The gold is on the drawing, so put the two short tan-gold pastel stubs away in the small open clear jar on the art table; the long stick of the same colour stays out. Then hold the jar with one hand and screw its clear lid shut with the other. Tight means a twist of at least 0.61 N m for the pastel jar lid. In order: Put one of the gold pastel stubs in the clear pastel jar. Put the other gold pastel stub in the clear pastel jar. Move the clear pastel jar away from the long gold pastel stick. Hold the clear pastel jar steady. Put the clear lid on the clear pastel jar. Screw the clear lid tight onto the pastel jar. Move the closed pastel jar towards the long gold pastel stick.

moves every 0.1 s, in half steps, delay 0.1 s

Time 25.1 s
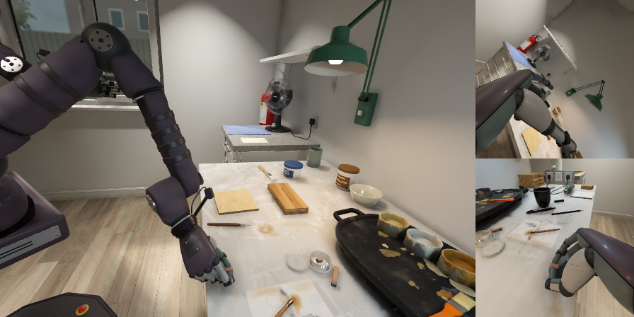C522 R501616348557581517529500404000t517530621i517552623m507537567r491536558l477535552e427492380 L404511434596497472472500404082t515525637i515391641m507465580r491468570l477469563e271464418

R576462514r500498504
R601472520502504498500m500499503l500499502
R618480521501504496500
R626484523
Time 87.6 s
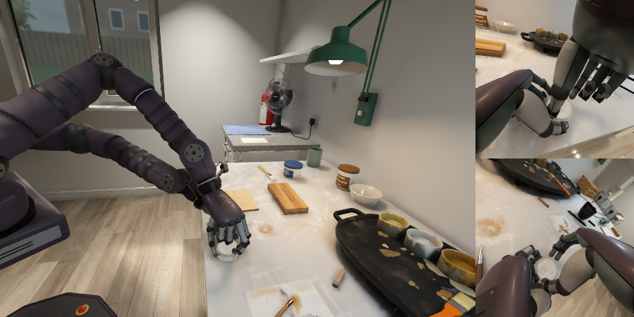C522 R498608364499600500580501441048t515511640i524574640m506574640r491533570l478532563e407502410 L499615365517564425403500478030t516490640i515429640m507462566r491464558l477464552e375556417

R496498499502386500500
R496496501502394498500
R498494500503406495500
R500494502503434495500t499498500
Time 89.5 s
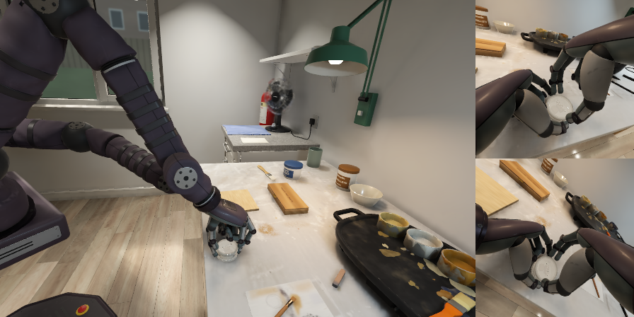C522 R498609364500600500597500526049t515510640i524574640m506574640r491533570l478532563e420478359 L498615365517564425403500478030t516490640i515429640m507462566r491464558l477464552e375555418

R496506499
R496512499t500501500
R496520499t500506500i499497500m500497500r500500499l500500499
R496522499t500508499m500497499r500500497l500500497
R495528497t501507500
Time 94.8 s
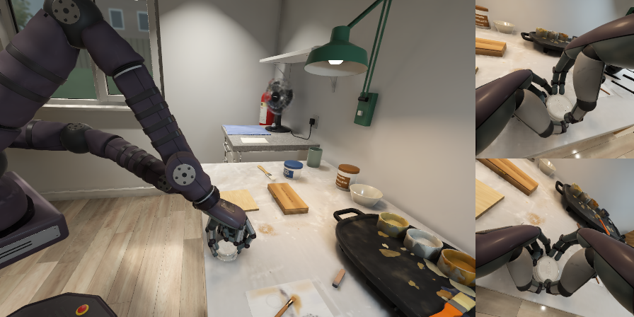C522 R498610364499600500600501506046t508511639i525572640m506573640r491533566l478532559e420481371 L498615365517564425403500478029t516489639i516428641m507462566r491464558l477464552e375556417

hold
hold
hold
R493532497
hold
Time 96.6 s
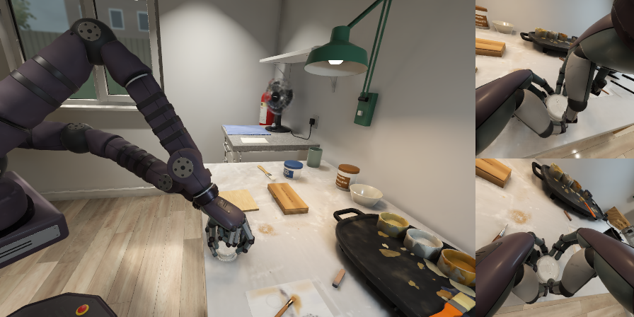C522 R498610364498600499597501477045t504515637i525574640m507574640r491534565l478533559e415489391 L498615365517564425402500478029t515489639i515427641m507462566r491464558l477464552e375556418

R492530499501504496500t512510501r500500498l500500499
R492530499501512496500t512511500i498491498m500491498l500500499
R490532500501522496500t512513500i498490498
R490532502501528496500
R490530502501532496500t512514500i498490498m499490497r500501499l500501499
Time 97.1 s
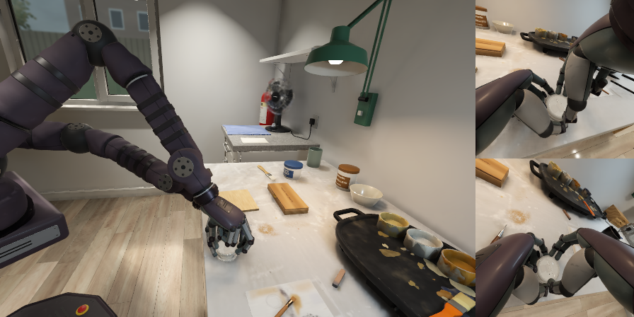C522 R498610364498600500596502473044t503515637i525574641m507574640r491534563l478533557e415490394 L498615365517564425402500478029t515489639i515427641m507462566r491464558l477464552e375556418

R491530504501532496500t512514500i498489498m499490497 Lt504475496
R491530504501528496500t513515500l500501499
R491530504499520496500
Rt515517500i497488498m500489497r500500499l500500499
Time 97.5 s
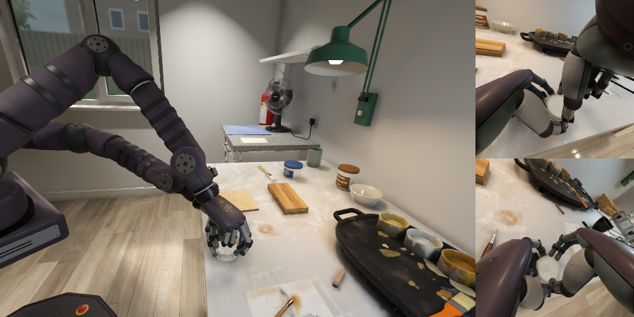C522 R498610364498600500591501459041t500517636i526573640m506573640r491534562l478534556e412496402 L498615365517564425402500478029t515489639i515428641m507462566r491464558l477464552e375556418

R490530502499508496500
Rt516519499i497488497m500488496r500500498l500500499
hold
Rt516521498i497487496m499487496r500501498l499501498
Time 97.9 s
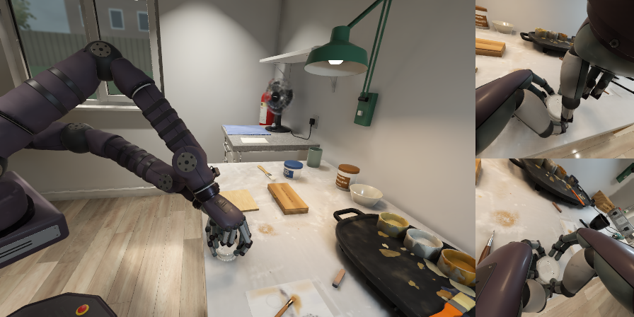C522 R498610364499600499589501455041t499517636i525572641m507573640r491534561l478534555e411498405 L498615365517564425402500478030t515489639i515428641m507462566r491464558l477464552e375556418

R490526502501498496500i497487497 Lt504477496i502526491
R490520502501484496500t516518499i497488497m499488497r500501498 Lt504479497i502525492
R490512502501472496500t509510500i498493499m500493498r500500499 Lt503480497i501523493
R490504502501466496500t501501500i500499500m500499500r500499501l501500501 Lt503481497
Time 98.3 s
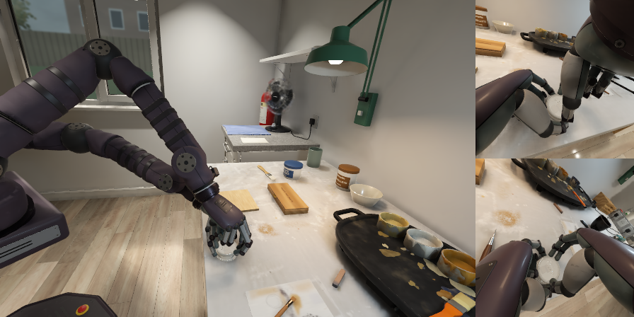C522 R498610364499600499591501459041t500517637i525572640m506573640r491536559l477535553e411497404 L498615365517564425402500478030t516490639i516428641m507462566r491464558l477464552e375556418

R492494501501466496500t498498500i500502500m500502500 Lt503481498i501521494
R492484499501474496500t498496500i500503500m500503500
R494478499502482498500 Li501519495
R494480499502490498500 Lt501480497
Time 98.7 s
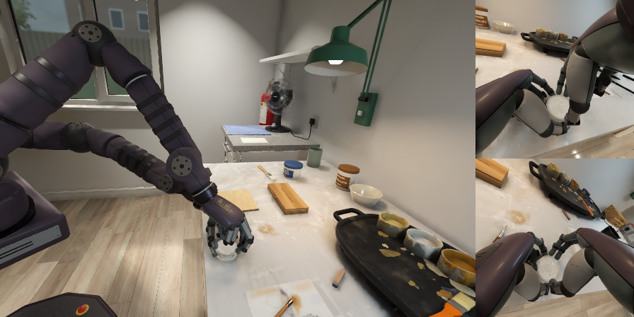C522 R497609364499600499597500475047t500515637i526576641m506576640r491535560l478535554e413489394 L498615365517564425402500478031t518492640i515430640m507462566r491464558l477464552e375555418

Rt503497501i500499500m500499500r500500502l500499502
Rt509496502i499499500r500498506l500498505
Rt511496502r500499507l500498505
Rt510498502i499500500r500499506l500498505
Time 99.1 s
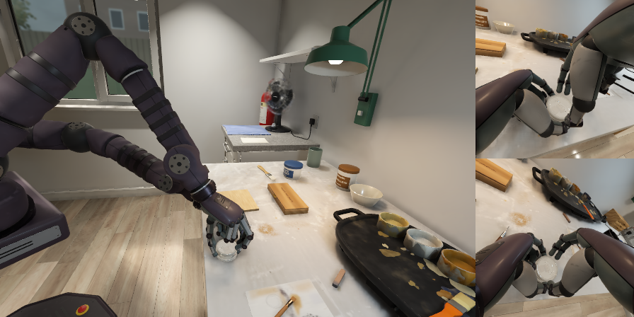C522 R497607364500600500598500478050t505510638i525576641m507576640r491533564l478533558e412486390 L498615365517564425403500478031t518491640i514430640m507462566r491464558l477464552e375555418

Rt509500501i499498500m500498500r500499505l500499504 Lt499478497i502520494
R500500502t506502501i499496500m500497500r500499502l500499502 Lt501472495i503526491
R502500502500498500500t503501500m500497500r500500502l500500501 Lt501471495
R502500502500476500500t502505499i500497499m500497499r500500499 Li503527491
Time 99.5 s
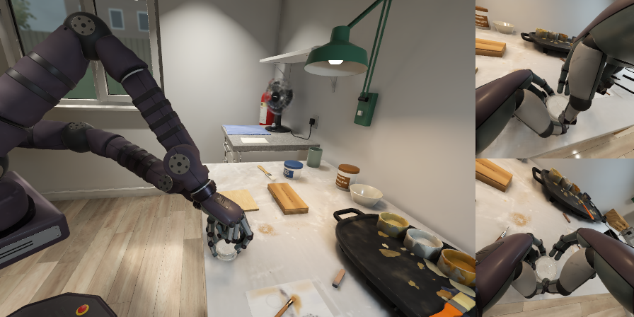C522 R497607364500600500598500478047t514511640i524573641m506573640r491532569l478532562e413486390 L498615365517564425403500478030t516491640i515430640m507462566r491464558l477464552e375555418

R502500500500450500500t501501500i500499500m500499500r500500501e537458371
R499500496502428500500t501505500i500496499m500497499r500500499l500500499
R501496496502420498500t500498501i500501501m500500501r500500501l500500501e541458301
R499494496502438498500l500500501
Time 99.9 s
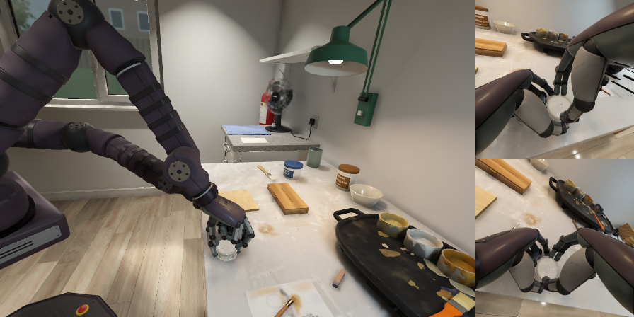C522 R498609364499600500600501504040t515515639i524570640m506570640r491532569l478532562e417481376 L498615365517564425403500478030t516491640i515430640m507462566r491464558l477464552e375555418

R500496500502462498500i500502501l500500501
hold
hold
hold
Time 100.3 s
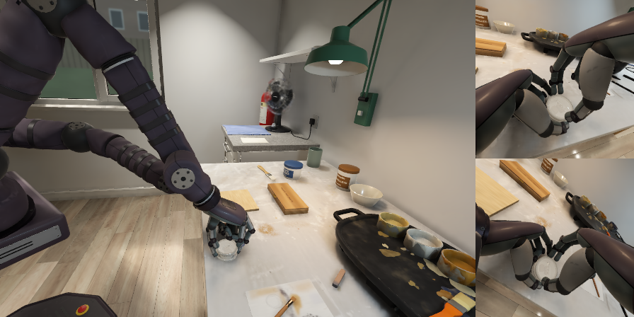C522 R498608364500600500597500525044t515513640i524572641m506571641r491532570l478532563e420478358 L498615365517564425403500478030t516491640i515430640m507462566r491464558l477464552e375555418

R498498498
hold
hold
R498506498
R498514498t500502500i500498500m500499500
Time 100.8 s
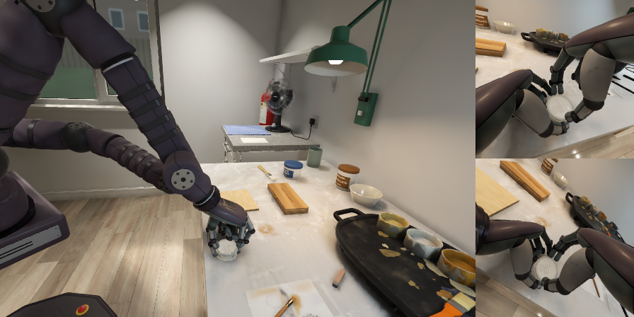C522 R498608364500600500597500526044t515512640i524572641m506571641r491532570l478532563e421478357 L498615365517564425403500478030t516491640i515430640m507462566r491464558l477464552e375555418

R498520498t500501500
R496524499i500499500m500501501
R494528499t500512499i500495499m500497500r500500498l500500498
R493532497t501523496i499490497m499492498r500500496l500500497
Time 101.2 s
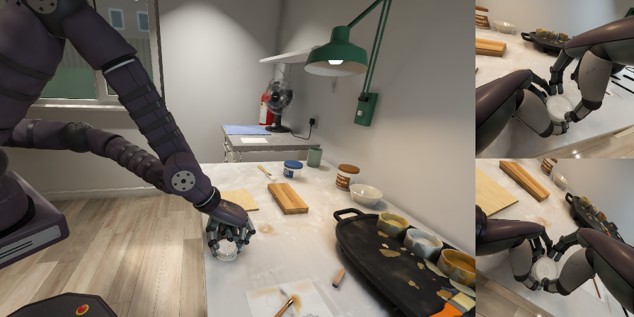C522 R499609364501600501597499526044t515511640i524570641m507569639r491532570l478532563e422479357 L498615365517564425403500478030t516490640i515429640m507462566r491464558l477464552e375555418

R493536497t502535492i498485495m499487496l500500497
R493538497t503537491i498485495m499487496r500500496l500500497
Rr500501496l500501497
Rt503533493i498485497m500499501l500501497
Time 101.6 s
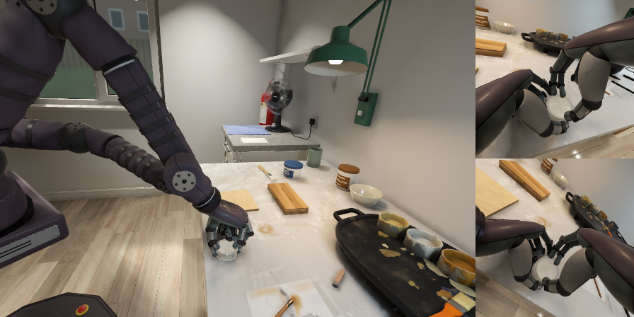C522 R498609364500600501597500525035t515513639i524569639m506557635r491532566l478532559e422479357 L498615365518564425403501477030t516490640i515428641m507462566r491464558l477464552e375556417

Rt502529494i498487497m500503502r500501497l500501497
Rt502525496i499488498m501505502r500501497l500501497
Rt502520497i499491499m501506502r500501497l500501497
Rt501517498i499492499m500505502r500501497l500501497
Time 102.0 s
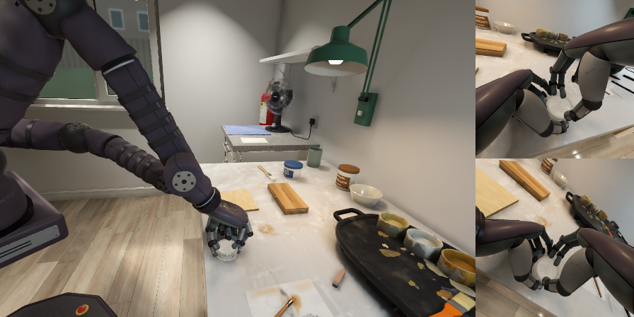C522 R498609364499600501597500525036t515513639i524570639m506559637r491534561l478533555e422479356 L498615365518564425403501477030t516489640i515428641m507462566r491464558l477464552e375556417

R494538499498504498500t501515498i499494499m500504501r500501498
R489538498498514498500t501517498i499493499m500502501r500502498l499501499 Lt500474495
R489538498498522498500t502520497i499491499m500501500l499501499
R490538500498528498500t503524496i498489498m500498499
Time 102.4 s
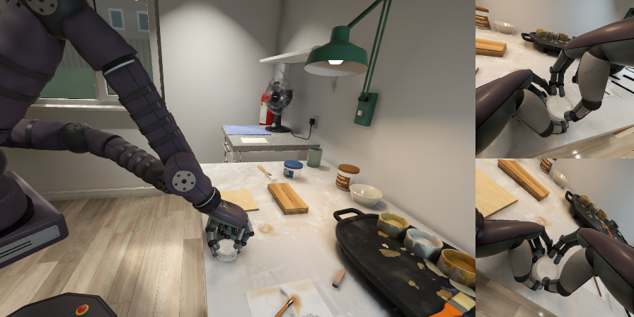C522 R498609364499600501597500523038t514513639i524570639m506562637r491535558l478534552e422479358 L498615365518564425403501477030t516489640i515428641m507462566r491464558l477464552e375556417

R489538498498530498500t504526496i498488498m500496499l500501500
R491536498498532500500t505525496
R493536497498528500500m500499500
Rt508523497i497489499m500501501
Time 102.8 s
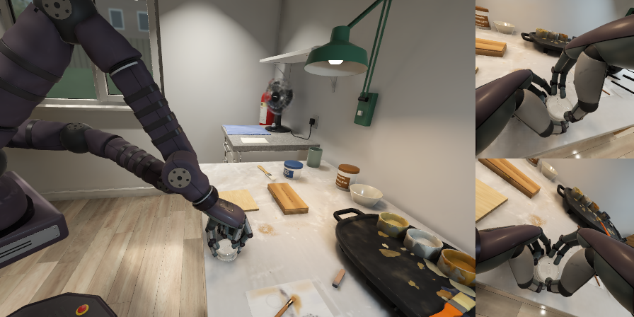C522 R498609365500600501600500509035t508515638i525570639m506559637r491536558l477536552e420480367 L498615365518564425403500477030t516489640i515428641m507462566r491464558l477464552e375556417

R493536495t510521498i497490499m500502501
Rt510519498i497491499m500502501
R493536493498504500500t510518498i497492499
Rt510517499m500503501
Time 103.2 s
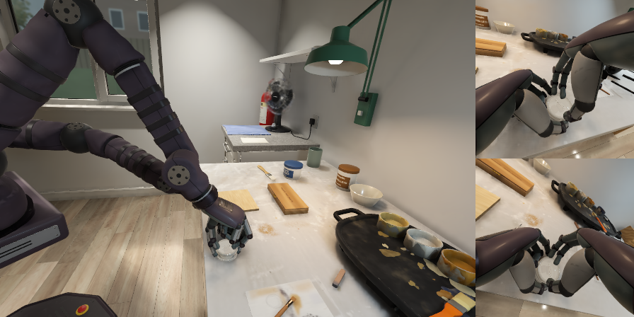C522 R498609365500600501600500502035t505515638i525569639m506560637r491536558l477536552e419481373 L498615365517564425403500478029t516489640i515428641m507462566r491464558l477464552e375556417

R493536493498506500500t510515499i497493500
R489536496498516500500
R487536498498530500500
R487536498498540500500t510516499
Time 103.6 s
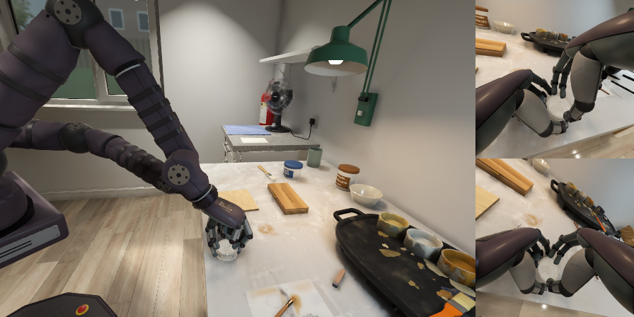C522 R498609365500600501600500501036t505515638i525569639m506561637r491536558l477536552e419482374 L498615365517564425403500478029t516489640i515428641m507462566r491464558l477464552e375556417

R487536498498544502500t511516499
R489536498498534502500t512516499i497492499
hold
Rm500500501
